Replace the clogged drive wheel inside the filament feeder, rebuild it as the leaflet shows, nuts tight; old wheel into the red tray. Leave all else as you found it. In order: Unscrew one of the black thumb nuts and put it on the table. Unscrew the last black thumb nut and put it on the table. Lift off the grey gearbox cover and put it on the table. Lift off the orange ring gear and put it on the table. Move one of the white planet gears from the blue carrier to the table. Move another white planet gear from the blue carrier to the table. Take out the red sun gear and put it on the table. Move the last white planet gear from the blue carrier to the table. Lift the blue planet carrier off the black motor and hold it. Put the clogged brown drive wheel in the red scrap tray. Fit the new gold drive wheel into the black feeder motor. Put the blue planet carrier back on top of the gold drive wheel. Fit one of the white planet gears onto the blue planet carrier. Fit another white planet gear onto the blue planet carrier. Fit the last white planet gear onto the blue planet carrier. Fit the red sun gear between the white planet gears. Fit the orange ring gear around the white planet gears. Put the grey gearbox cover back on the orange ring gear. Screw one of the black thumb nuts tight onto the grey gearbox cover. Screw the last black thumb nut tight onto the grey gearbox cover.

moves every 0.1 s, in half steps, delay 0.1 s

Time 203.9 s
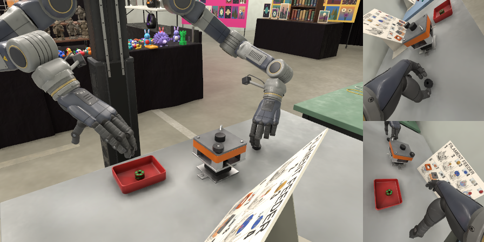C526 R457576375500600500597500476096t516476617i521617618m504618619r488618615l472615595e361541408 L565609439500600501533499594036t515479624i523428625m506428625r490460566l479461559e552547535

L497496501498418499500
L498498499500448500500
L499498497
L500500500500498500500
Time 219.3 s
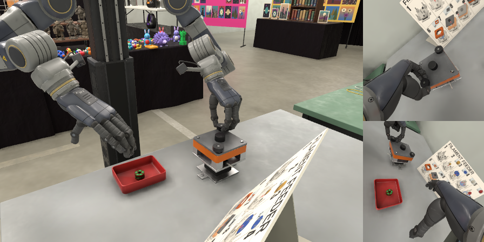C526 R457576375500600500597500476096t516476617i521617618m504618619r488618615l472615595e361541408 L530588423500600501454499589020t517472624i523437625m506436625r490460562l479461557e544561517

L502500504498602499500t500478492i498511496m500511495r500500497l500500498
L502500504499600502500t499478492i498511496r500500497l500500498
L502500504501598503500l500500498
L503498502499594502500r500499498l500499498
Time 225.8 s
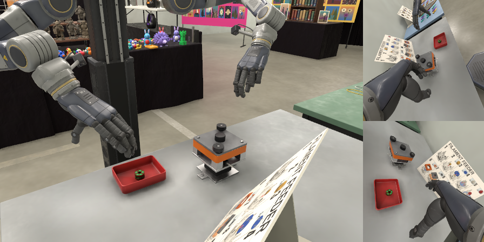C526 R457576375500600500597500476096t516476617i521617618m504618619r488618615l472615595e361540408 L550568444499600499558501582037t515480624i524428625m506427625r490460566l479461559e566496538

L497500501
hold
hold
L497498501
hold
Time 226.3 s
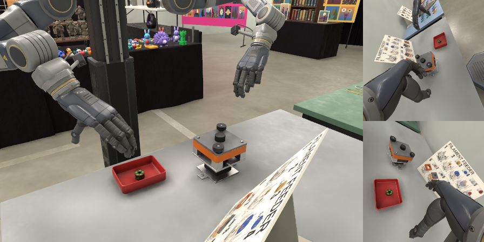C526 R457576375500600500597500476096t516476617i521617618m504618619r488618615l472615595e361540408 L550568444499600499558501582037t515480624i524428625m506427625r490460566l479461559e566496538

hold
hold
hold
hold
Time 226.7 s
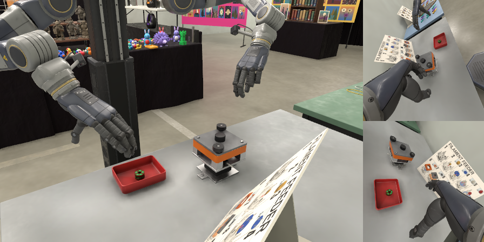C526 R457576375500600500597500476096t516476617i521617618m504618619r488618615l472615595e361540408 L549568444500600499558501582037t515480624i524428625m506427625r490460566l479461559e566496538

hold
hold
hold
hold
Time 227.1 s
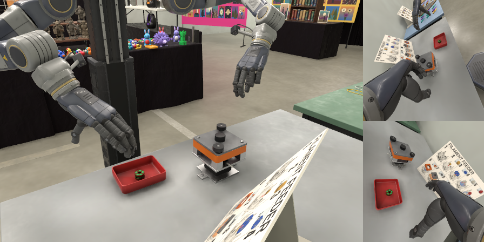C526 R457576375500600500597500476096t516476617i521617618m504618619r488618615l472615595e361540408 L549568444500600499558501582037t515480624i524428625m506427625r490460566l479461559e566496538

done
